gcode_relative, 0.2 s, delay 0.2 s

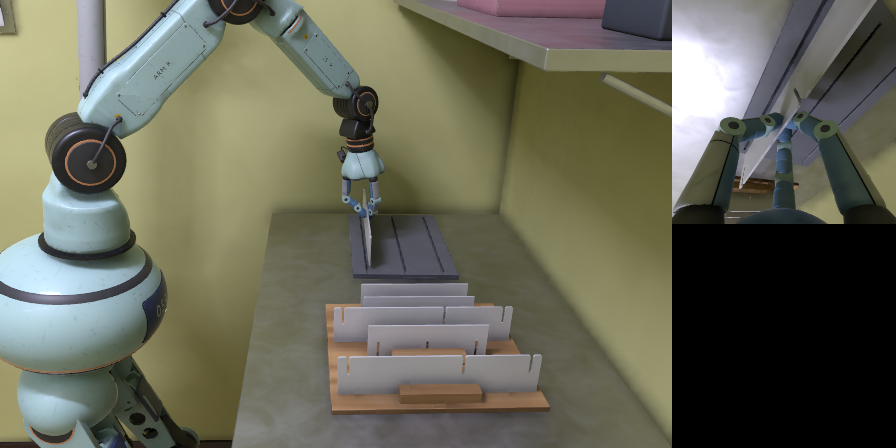R 506 241 84, 15 0 -99, 99 -5 15, 0, tips 0 -9 144, 5 3 145, -4 3 146. Base. Camera 369 -1043 596, 5 92 -39, 100 -4 2

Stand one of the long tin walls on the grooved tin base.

G91 G1 X0.0 Y0.5 Z-4.4 A0.0 B0.0 C0.0 S40.4
